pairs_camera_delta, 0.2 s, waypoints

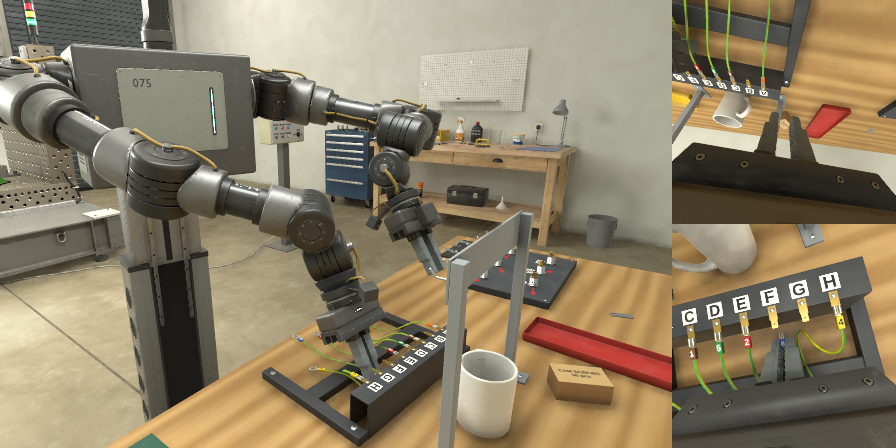R 60 247 705, 36 93 -9, -70 20 -69, 5. L 190 82 815, 39 90 -18, 74 -19 65, 16. Camera 457, 0 -96 -27

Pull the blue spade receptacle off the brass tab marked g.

R: position x=+6 y=+9 z=-3 rotation rx=+2.0 ry=-0.6 rz=+1.9 grip=-5 | L: position x=+0 y=+0 z=+0
